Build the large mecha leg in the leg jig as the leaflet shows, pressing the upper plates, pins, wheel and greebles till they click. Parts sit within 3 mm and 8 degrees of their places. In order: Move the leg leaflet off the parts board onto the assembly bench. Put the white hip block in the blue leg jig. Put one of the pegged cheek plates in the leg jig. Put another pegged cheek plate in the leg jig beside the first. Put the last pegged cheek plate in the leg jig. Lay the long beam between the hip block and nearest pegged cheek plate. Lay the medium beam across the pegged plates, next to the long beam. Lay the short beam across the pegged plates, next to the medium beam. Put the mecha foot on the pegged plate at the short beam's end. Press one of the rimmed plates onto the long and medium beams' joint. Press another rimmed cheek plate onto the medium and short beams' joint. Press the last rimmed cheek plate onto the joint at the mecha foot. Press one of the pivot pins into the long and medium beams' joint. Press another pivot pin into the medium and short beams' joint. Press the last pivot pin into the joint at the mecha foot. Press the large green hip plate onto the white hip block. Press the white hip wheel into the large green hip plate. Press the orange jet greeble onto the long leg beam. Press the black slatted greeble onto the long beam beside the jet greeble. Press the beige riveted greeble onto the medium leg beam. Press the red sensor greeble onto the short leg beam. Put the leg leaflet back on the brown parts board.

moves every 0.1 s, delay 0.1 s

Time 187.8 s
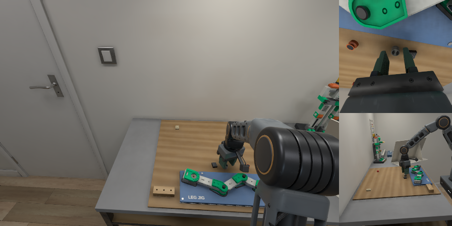C535 R566651359499600499405499467036e554555290

R499516501500500500464
R500512500
hold
R500500500
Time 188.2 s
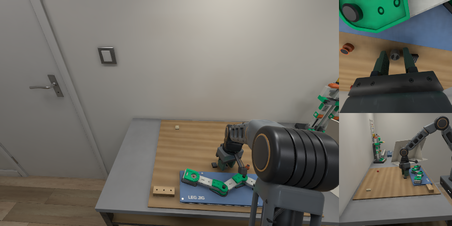C535 R566655359499600499405499467036e554556292

hold
hold
hold
hold
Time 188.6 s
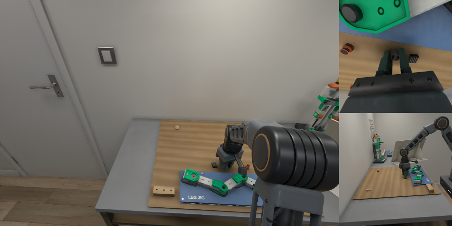C535 R566655359499600500405499467020e554556292

hold
hold
R500490500
R499478500500499500500
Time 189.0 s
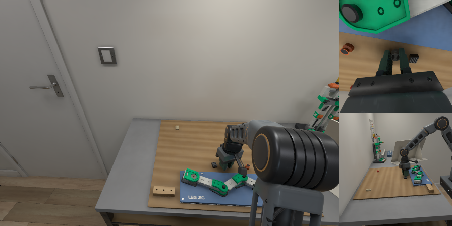C535 R566655359499600500405499467019e554556292

R496464498500496500500
R490458495500490500500
R477469489500479500500
R465487484499468500500
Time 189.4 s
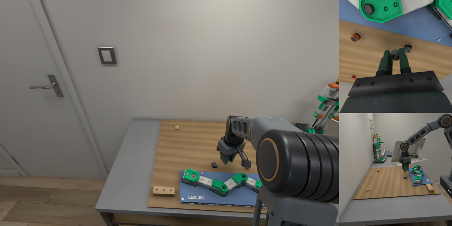C535 R564641358499600500408499460019e552552285

R459498481499463500500
R459501480500463500500
R459502481500463500500
R460502482499463501500
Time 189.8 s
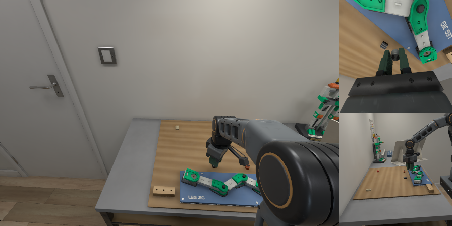C535 R548638350500600500440500420019e547549276

R464502483499467501500
R470502486500473501500
R476505489500478501500
R483508492500484500500
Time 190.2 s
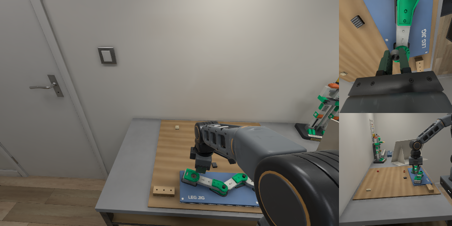C535 R532639343500600499486499401019e544547271

R491507496500491500500
R497505498
hold
hold
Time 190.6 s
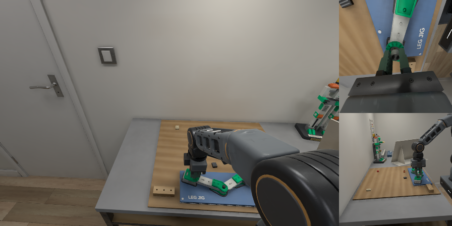C535 R527642340500600499502499400019e543547270

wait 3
R499503501500499500500
R499506502
R500507502500499501500
R500507500
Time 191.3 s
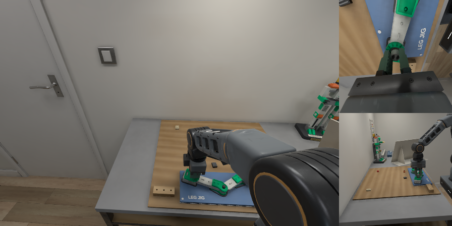C535 R527643341500600499503499400019e543548272

R500506500
R500504500
hold
hold
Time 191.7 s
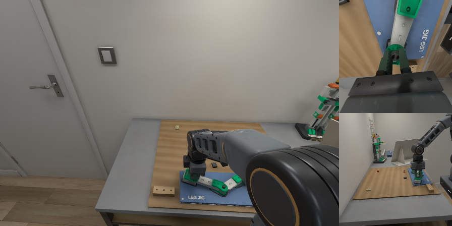C535 R527646341499600499503499400019e543548273

R500501500
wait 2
R500504500
R500507500
R500507500
R500507500
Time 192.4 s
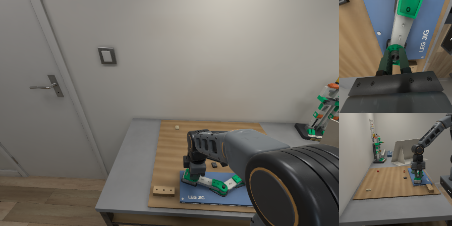C535 R527646341499600499503500400019e543548274

hold
R500506500
R500503500
R500500500
R500499500
R500498500
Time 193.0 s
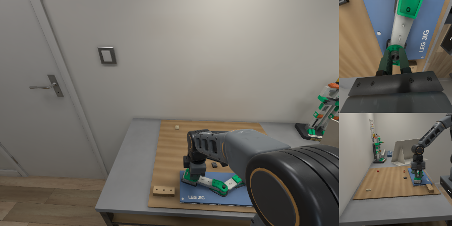C535 R527646341499600499503499400019e543548273

hold
R500498500
hold
hold
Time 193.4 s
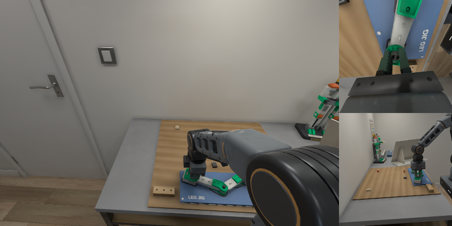C535 R527645341499600499503499400019e543548273

hold
R500501500
R500502500500500499514
hold
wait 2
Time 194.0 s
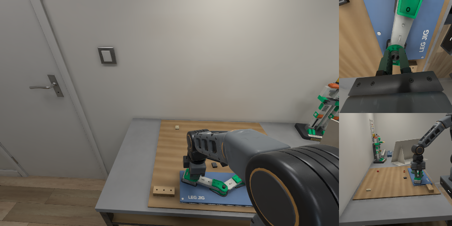C535 R527646341500600499503499400019e543548273

hold
hold
hold
hold
R501491500
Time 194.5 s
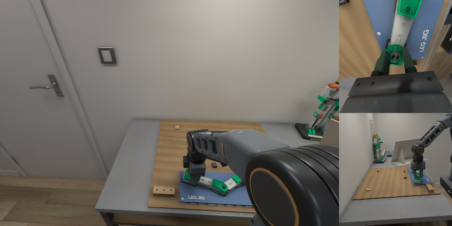C535 R527646341500600499503499400033e543548273

R505483501500500500503
R522482506500502500500
R540486511500504500500
R550493513500504500500
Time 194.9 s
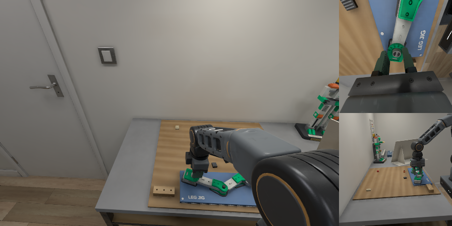C535 R531640342500600499502499400033e544547271

R553498514500504500500
R554501515500504500500
R555502515500505499500
R555502514500505499500
